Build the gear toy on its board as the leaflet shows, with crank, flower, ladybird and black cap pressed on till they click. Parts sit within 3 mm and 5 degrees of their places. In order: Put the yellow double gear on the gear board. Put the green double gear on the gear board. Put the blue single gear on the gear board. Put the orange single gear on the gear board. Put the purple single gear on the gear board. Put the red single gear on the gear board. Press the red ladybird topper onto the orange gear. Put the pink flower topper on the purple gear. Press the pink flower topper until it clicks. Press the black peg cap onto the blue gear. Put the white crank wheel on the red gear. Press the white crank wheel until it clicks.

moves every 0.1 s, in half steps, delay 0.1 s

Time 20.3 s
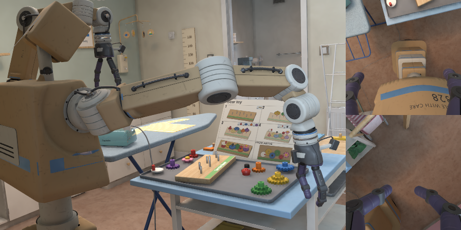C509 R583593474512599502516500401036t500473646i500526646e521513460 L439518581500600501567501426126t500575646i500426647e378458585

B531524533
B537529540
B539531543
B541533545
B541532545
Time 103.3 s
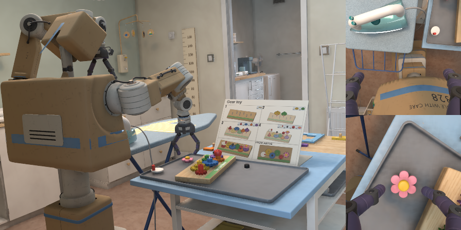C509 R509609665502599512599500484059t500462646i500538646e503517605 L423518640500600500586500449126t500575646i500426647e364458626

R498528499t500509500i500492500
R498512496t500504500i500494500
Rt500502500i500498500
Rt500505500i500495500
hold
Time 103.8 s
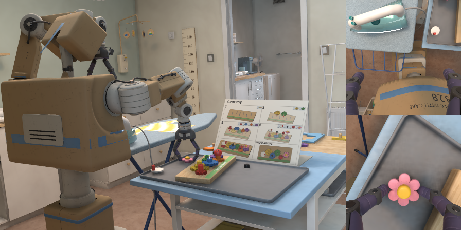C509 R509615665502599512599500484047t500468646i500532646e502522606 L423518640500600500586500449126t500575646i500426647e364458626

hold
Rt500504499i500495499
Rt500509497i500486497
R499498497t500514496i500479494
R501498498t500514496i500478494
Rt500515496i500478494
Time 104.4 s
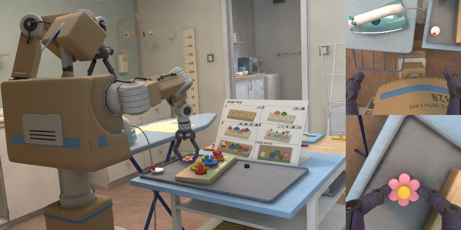C509 R509615665502599512599500484040t500472646i500529646e502522606 L423518640500600500586500449126t500575646i500426647e364458626

hold
hold
R502468497500502500500
R508438493500504500500
R529422484500510500500
R551424476500516500500
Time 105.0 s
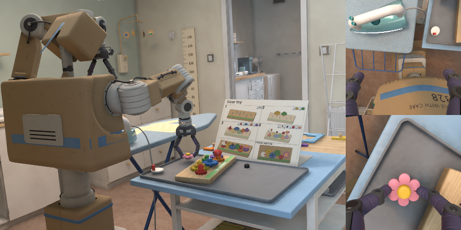C509 R510609665502599512598500483039t500473646i500529646e503518604 L423518641500600500586500449126t500575646i500426647e364458626

R572446467500522500500
R583470462498526499500
R581488466498526499500
R570496470500524500500
R556500474500520500500e515522494
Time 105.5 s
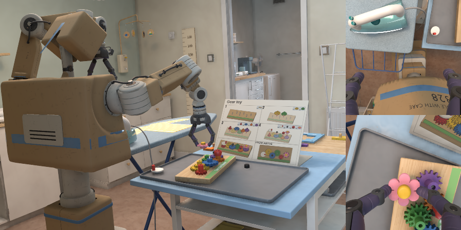C509 R529598657504599511593500463039t500473646i500529646e511511597 L423518640500600500586500449126t500575646i500426647e364458626

R544500479498514499500e505522503
R528504486499510497500e504522505
R514504492501506498500e501516503
R506500494e498508503
hold
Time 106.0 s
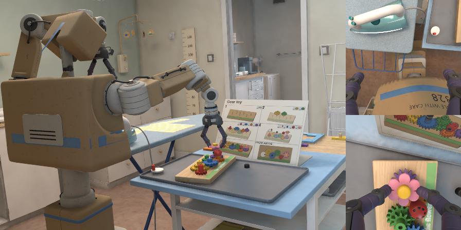C509 R541599653506599511587500451039t500473646i500529646e514515596 L423518640500600500586500449126t500575646i500426647e364458626

hold
hold
R498498496
hold
R496498495
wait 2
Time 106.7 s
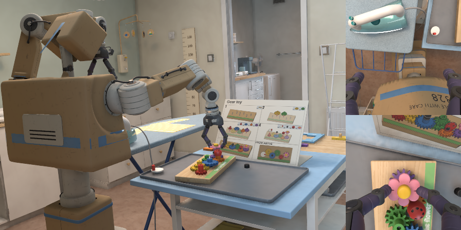C509 R541599653506599511587500451039t500473646i500529646e515515596 L423518640500600500586500449126t500575646i500426647e364458626

hold
R495498497
R495500497
R495502497
hold
R497500498
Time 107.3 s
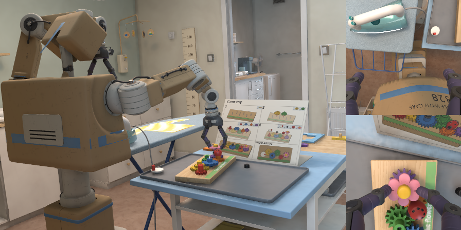C509 R541600652506599511587500451039t500473646i500529646e515515595 L423518640500600500586500449126t500575646i500426647e364458626

R497500498
R497500498
R498500496
R498502496
R495506497
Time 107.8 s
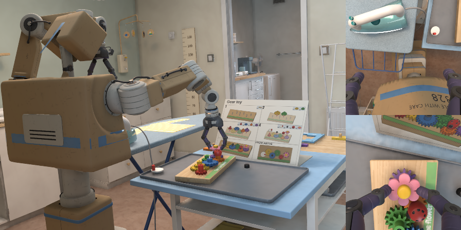C509 R541601652506599511587500451039t500473646i500529646e515516595 L423518640500600500586500449126t500575646i500426647e364458626

R497506498
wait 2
Rt500512497i500481495
Rt500505499i500492498
Rt500499500i500501500
Rt500497500i500503500
Rt500496500i500504500
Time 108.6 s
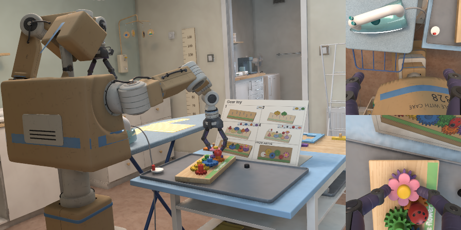C509 R541602652506599511587500451040t500472646i500529646e515517596 L423518640500600500586500449126t500575646i500426647e364458626

Rt500493500i500506500
Ri500504500
Rt500497500i500502500
hold
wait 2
R497484498
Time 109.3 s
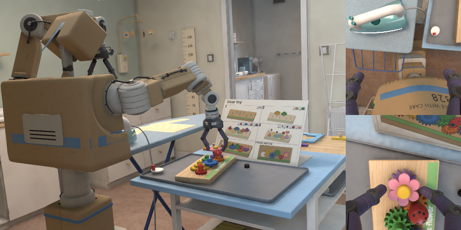C509 R541602652506599511587500451054t500464646i500535646e515517596 L423518640500600500586500449126t500575646i500426647e364458626

R497472498t500504500i500497500
R497474498t500512500i500488500
Rt500512500
R498494496t500502500i500497500
Rt500506498i500491498
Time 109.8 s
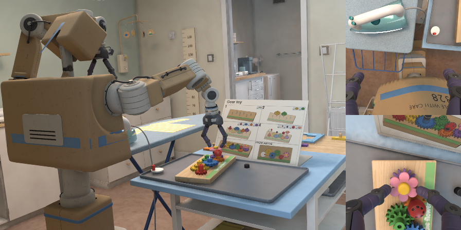C509 R541598653506599511587500451036t500474646i500527647e515515595 L423518640500600500586500449126t500575646i500426647e364458626

R498498496t500502500i500498500
R495500497t500508498i500490497
R495506497t500500501i500500501
R497510498t500503499i500495499
R498512499t500498501i500503502
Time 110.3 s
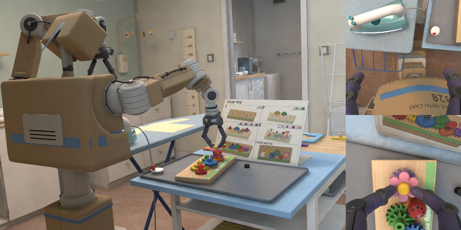C509 R541599652506599511587500451022t500480645i500519645e515515595 L423518640500600500586500449126t500575646i500426647e364458626

R497514498t500498501i500503502
R497514498i500504502
Ri500505502
R497504498t500497501i500505503
R498488496
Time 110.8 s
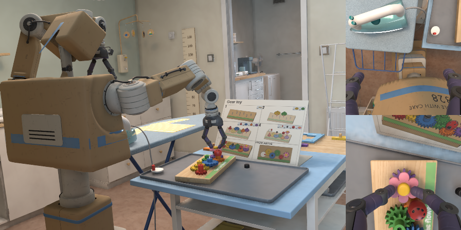C509 R541600652506599511587500451023t500479645i500519645e515516596 L423518640500600500586500449126t500575646i500426647e364458626

R498484496i500506503
Rt500501500i500503501
Ri500499499
Ri500498499
Ri500498499
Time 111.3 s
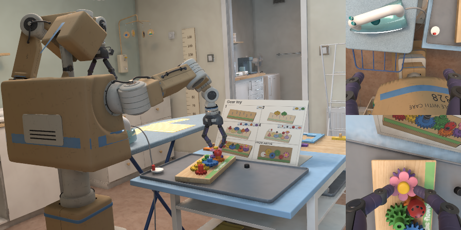C509 R541599652506599511587500451030t500477646i500524648e515515595 L423518640500600500586500449126t500575646i500426647e364458626

hold
hold
R496496500
hold
hold
hold
